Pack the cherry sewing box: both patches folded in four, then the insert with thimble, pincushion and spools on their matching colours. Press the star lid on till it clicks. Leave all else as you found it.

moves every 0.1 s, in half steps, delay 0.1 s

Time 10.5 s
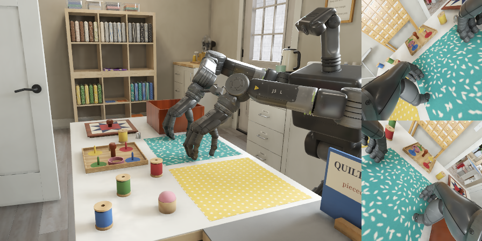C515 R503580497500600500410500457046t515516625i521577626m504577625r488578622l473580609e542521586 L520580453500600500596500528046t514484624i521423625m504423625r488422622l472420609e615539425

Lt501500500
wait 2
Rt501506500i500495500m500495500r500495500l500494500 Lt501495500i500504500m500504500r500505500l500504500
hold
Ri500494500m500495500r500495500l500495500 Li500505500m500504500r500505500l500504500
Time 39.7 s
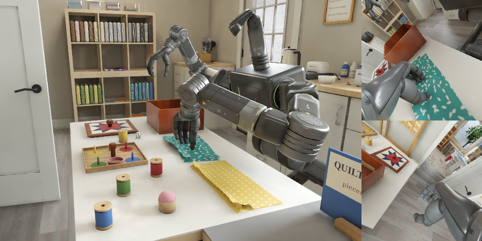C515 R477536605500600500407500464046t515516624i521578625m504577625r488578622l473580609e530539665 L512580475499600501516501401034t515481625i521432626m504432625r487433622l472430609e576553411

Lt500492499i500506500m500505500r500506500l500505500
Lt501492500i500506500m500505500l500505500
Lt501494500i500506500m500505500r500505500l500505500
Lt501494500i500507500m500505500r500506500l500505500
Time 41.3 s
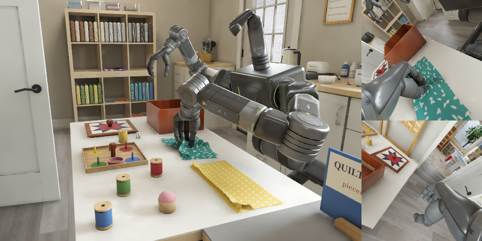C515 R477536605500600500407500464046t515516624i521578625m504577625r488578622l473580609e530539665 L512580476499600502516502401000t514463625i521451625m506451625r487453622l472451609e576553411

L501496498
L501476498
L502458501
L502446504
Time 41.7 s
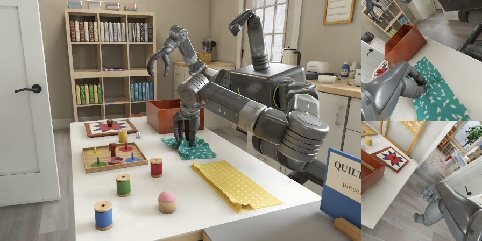C515 R477537605500600500407500464046t515516624i521578625m504577625r488578622l473580609e530539665 L512578475500600502516502401000t514463625i522451625m507451625r487453622l472451609e575553411

L503440507e486470503
L502434508
L502430511
L503424514
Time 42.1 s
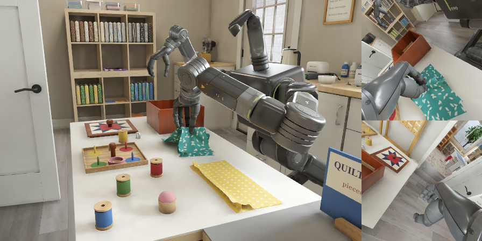C515 R477536605500600500407500464046t515516624i521578625m504577625r488578622l473580609e530539665 L512564477500600502516502401000t514463625i522451625m507451625r487453622l472451609e571546412

L502422516
L501420517
L501422517e477454516
L502420518
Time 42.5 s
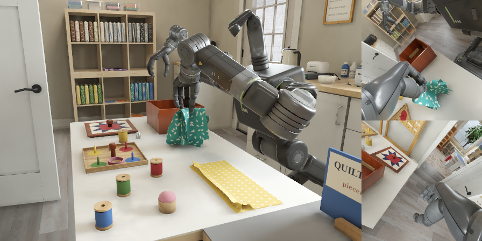C515 R477536605500600500407500464046t515516624i521578625m504577625r488578622l473580609e530539665 L512550480500600502516502401000t514463625i522451625m507451625r487453622l472451609e566540415

L503436514
L503470507
L503492499
hold
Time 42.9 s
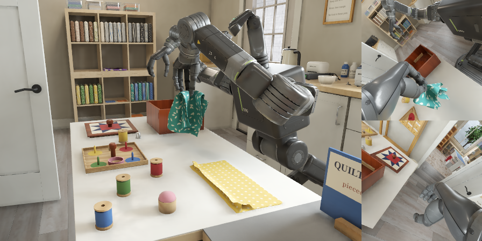C515 R477536605500600500407500464046t515516624i521578625m504577625r488578622l473580609e530539665 L512538483500600502516502401000t514463625i522451625m507451625r487453622l472451609e563532418

hold
hold
hold
L501500498
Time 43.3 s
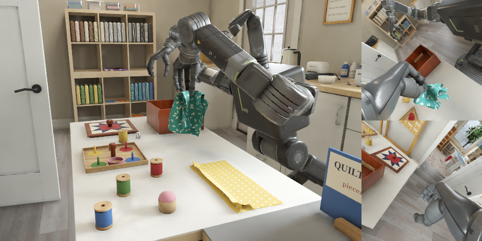C515 R477536605500600500407500464046t515516624i521578625m504577625r488578622l473580609e530539665 L512538483500600502516502401000t514463625i522451625m507451625r487453622l472451609e563532418

hold
hold
hold
hold
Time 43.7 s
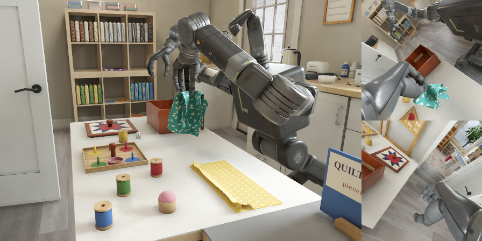C515 R477536605500600500407500464046t515516624i521578625m504577625r488578622l473580609e530539665 L512538483500600502516502401000t514463625i522451625m507451625r487453622l472451609e563532418

hold
L501494539500486500500
L500490579498474499500
L496490596497474501500
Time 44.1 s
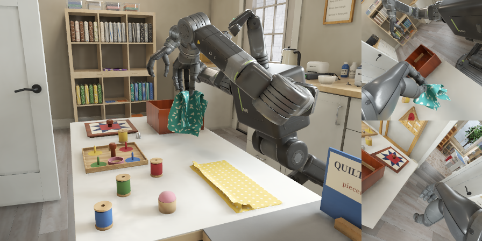C515 R477536605500600500407500464046t515516624i521578625m504577625r488578622l473580609e530539665 L512538486500600502520502402000t514463625i522451625m507451625r487453622l472451609e562532418

L492496591499478502500e466468533
L485504584503484502500e466476533
L481510576506490502500e462488535
L478516569e462496535
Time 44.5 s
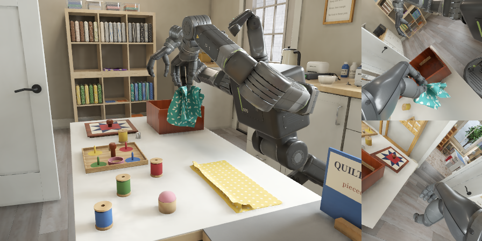C515 R477537605500600500407500464046t515516624i521578625m504577625r488578622l473580609e530539665 L509537506500600501535501406000t514462625i522451625m507451625r487453622l472451609e555525425

L477518567505500503500
L479526563507500504500
L480534559508500503500
L483540551508500503500
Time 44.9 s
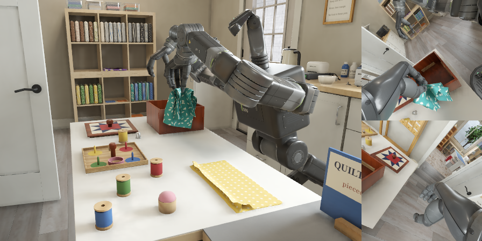C515 R477536605500600500407500464046t515516624i521578625m504577625r488578622l473580609e530539665 L504542520498600504537505407000t514462625i522451625m507451625r487453622l472451609e547526432

L484544545507500504500
L487548542507500504500
L486550539508500503500
L487550537508500503500e484528513
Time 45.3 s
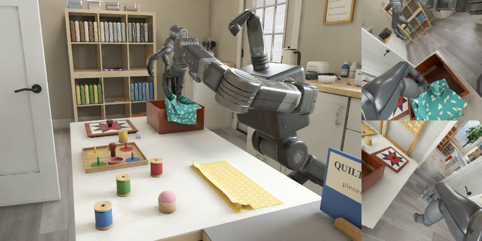C515 R477536605500600500407500464046t515516624i521578625m504577625r488578622l473580609e530539665 L500551531496600509536510407000t514462625i522451625m507451625r487453622l472451609e541531437

L488550535509500504500e487528513
L488548533508500506500
L489548534509500504500
L491546532511500505500
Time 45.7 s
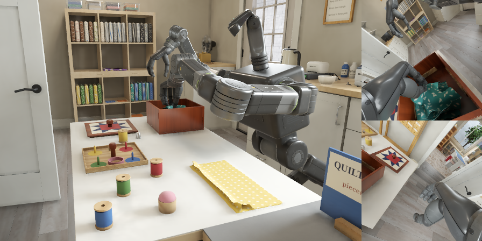C515 R477536605500600500407500464046t515516624i521578625m504577625r488578622l473580609e530539665 L496562539494599515536516408000t514462625i522451625m507451626r487453622l472451609e538537440

L490544529511500505500
L492540526511500505500
L496534521509500504500
L498518511
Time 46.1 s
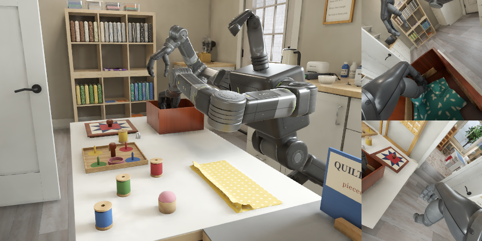C515 R477537605500600500407500464046t515516624i521578625m504577625r488578622l473580609e530539665 L494572546491597522535524409000t514462625i522451625m507451626r487453622l472451609e536546442

L501504503
hold
hold
L504496498t505465482i497520490m498510494r500499500l500499500
L503492495t503481491i499506496m498500497r500492500l499494500
